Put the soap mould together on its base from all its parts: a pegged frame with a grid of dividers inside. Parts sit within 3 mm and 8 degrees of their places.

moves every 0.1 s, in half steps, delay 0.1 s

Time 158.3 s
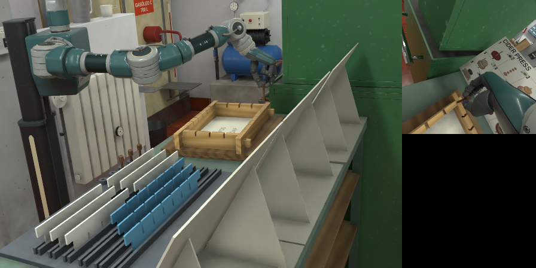C520 R551602652500600502599500516005t514536624i524554625m506557625r490543556l478542551e455568607

R535502491497498505500
R528516495
R506528500
R496522499
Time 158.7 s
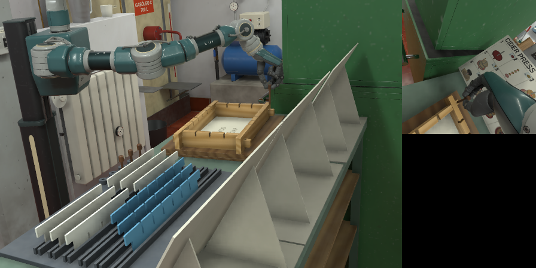C520 R557604651497600501599502517005t514536624i524554625m506557625r490543556l478542551e458566615

R496508499
hold
hold
hold
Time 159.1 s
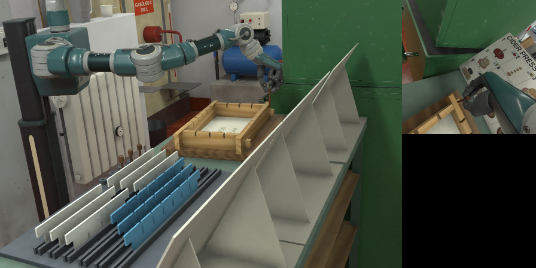C520 R557606651498600501599502517005t514536624i524554625m506557625r490543556l478542551e457568614

hold
R496500501
R494502500500502500500
R494504502
R496504501
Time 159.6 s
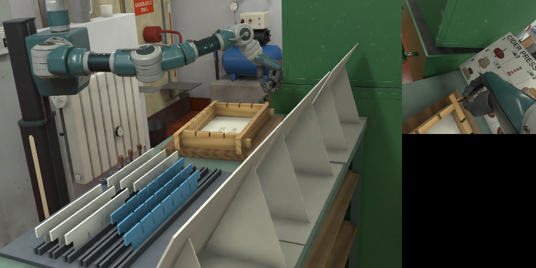C520 R556606650498600501599502516005t514536624i524554625m506557625r490543556l478542551e457569614

R497504503
R497506503
R497506503
R498508501
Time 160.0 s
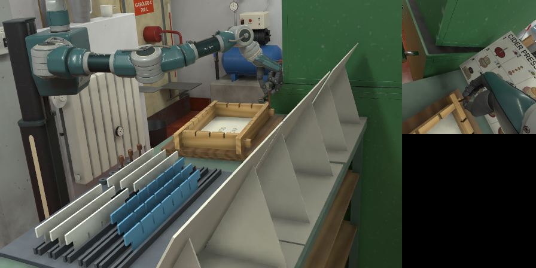C520 R556608650498600501599502516005t514536624i524554625m506557625r490543556l478542551e457569614

R496508501i498495498m500492496
R497510503
R497510503
R497510503
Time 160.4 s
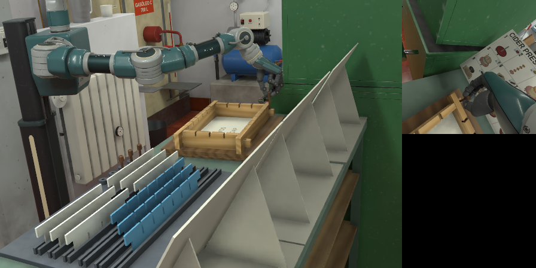C520 R556610650498600501599502516005t514536624i524554625m506557625r490543556l478542551e457570614

R496510501
R496510501
R497510503
R497508503
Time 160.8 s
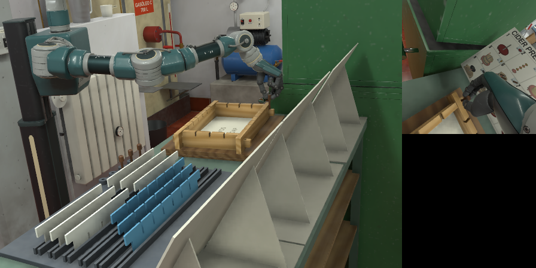C520 R556612650498600501599502516005t514536624i524554625m506557625r490543556l478542551e457572613

R497508503
R496508501
R496510501
R497510503
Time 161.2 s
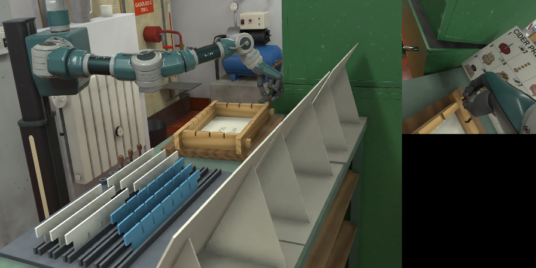C520 R556614651498600501599502516005t514536624i524554625m506557625r490543556l478542551e457573613

R497510503
R497510503
hold
hold
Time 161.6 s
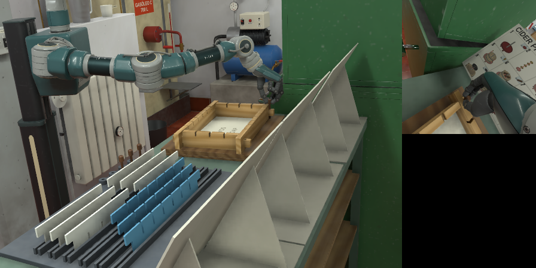C520 R556616651498600501599502516005t514536624i524554625m506557625r490543556l478542551e457574614

R498498501
hold
hold
R497498503
